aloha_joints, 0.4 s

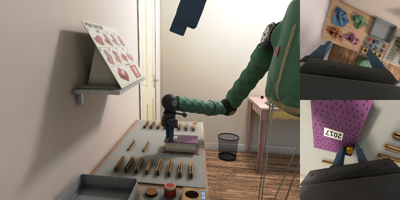R joints 16 36 -33 115 40 -105 18, 609 -228 86, -1 0 -100, -41 91 0, 33. L joints 33 111 -29 105 105 -70 7, 586 761 605, 36 2 -93, 4 -100 0, 110. Torso joints 870. Base. Camera 598 1050 573, 9 -97 -21, -100 -9 -1
[0.575, 1.931, -0.504, 1.828, 1.836, -1.216, 0.125, 1.00, 0.283, 0.622, -0.580, 2.001, 0.699, -1.834, 0.312, 0.30, 0.870, 0.000, 0.000, 0.000]

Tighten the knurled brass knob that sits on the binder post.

[0.574, 1.931, -0.504, 1.829, 1.836, -1.216, 0.126, 1.00, 0.353, 0.700, -0.692, 2.002, 0.771, -1.760, -0.099, 0.30, 0.870, 0.000, 0.000, 0.000]
